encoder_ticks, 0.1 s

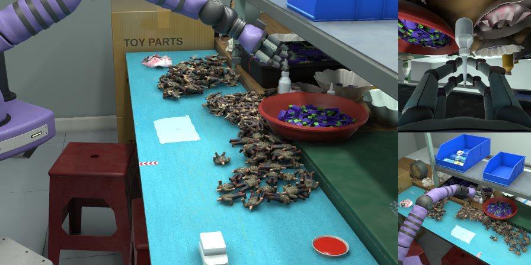R joints -52 54 -2 58 -66 26 -10, 666 580 135, 80 33 -50, -38 92 0, 5, tips 18 -10 147, 18 11 147, -18 6 146, -18 -6 146. Torso joints 401. Camera 1330 -744 520, -55 75 -38, 81 59 1
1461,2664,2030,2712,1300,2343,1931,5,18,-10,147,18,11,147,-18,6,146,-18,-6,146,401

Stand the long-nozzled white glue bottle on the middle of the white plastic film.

1461,2664,2030,2711,1300,2343,1931,0,18,-5,145,18,2,144,-18,2,144,-18,-2,144,402
